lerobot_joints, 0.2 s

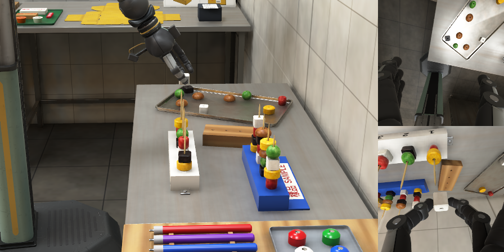R joints 43 111 -77 120 -23 -11 15, 410 -562 211, 54 -6 -84, 14 99 2, 22, tips 0 -21 144, 23 106 126, 0 19 146, -23 33 146. L joints 126 1 -109 92 -70 35 -89, 482 -54 404, 0 0 -100, 0 -100 0, 126, tips 0 76 145, 23 -74 147, 0 -74 147, -23 -74 147. Torso joints 849. Base. Camera 111 -2166 717, 18 91 -37, 98 -19 0
{"right_j1.pos": 42.6, "right_j2.pos": 110.5, "right_j3.pos": -76.8, "right_j4.pos": 119.7, "right_j5.pos": -22.9, "right_j6.pos": -10.7, "right_j7.pos": 15.4, "right_grip.pos": 17, "right_thumb_x.pos": 0.0, "right_thumb_y.pos": -20.6, "right_thumb_z.pos": 144.1, "right_index_x.pos": 23.0, "right_index_y.pos": 105.8, "right_index_z.pos": 126.1, "right_middle_x.pos": 0.0, "right_middle_y.pos": 18.7, "right_middle_z.pos": 146.3, "right_ring_x.pos": -23.0, "right_ring_y.pos": 32.6, "right_ring_z.pos": 146.5, "left_j1.pos": 126.0, "left_j2.pos": 1.3, "left_j3.pos": -109.2, "left_j4.pos": 91.9, "left_j5.pos": -70.5, "left_j6.pos": 35.4, "left_j7.pos": -89.4, "left_grip.pos": 100, "left_thumb_x.pos": 0.0, "left_thumb_y.pos": 75.7, "left_thumb_z.pos": 144.9, "left_index_x.pos": 23.0, "left_index_y.pos": -74.0, "left_index_z.pos": 146.6, "left_middle_x.pos": 0.0, "left_middle_y.pos": -74.0, "left_middle_z.pos": 146.6, "left_ring_x.pos": -23.0, "left_ring_y.pos": -74.0, "left_ring_z.pos": 146.6, "t1.pos": 849.0, "forward.pos": 0.0, "left.pos": 0.0, "turn_left.pos": 0.0}

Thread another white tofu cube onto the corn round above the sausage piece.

{"right_j1.pos": 42.2, "right_j2.pos": 111.5, "right_j3.pos": -78.1, "right_j4.pos": 119.5, "right_j5.pos": -21.3, "right_j6.pos": -10.0, "right_j7.pos": 14.6, "right_grip.pos": 5, "right_thumb_x.pos": 0.0, "right_thumb_y.pos": -18.3, "right_thumb_z.pos": 143.1, "right_index_x.pos": 23.0, "right_index_y.pos": 105.9, "right_index_z.pos": 126.0, "right_middle_x.pos": 0.0, "right_middle_y.pos": 15.1, "right_middle_z.pos": 145.6, "right_ring_x.pos": -23.0, "right_ring_y.pos": 33.2, "right_ring_z.pos": 147.0, "left_j1.pos": 126.0, "left_j2.pos": 1.2, "left_j3.pos": -109.2, "left_j4.pos": 91.7, "left_j5.pos": -70.5, "left_j6.pos": 35.4, "left_j7.pos": -89.5, "left_grip.pos": 100, "left_thumb_x.pos": 0.0, "left_thumb_y.pos": 75.7, "left_thumb_z.pos": 144.9, "left_index_x.pos": 23.0, "left_index_y.pos": -74.0, "left_index_z.pos": 146.6, "left_middle_x.pos": 0.0, "left_middle_y.pos": -74.0, "left_middle_z.pos": 146.6, "left_ring_x.pos": -23.0, "left_ring_y.pos": -74.0, "left_ring_z.pos": 146.6, "t1.pos": 849.1, "forward.pos": 0.0, "left.pos": 0.0, "turn_left.pos": 0.0}
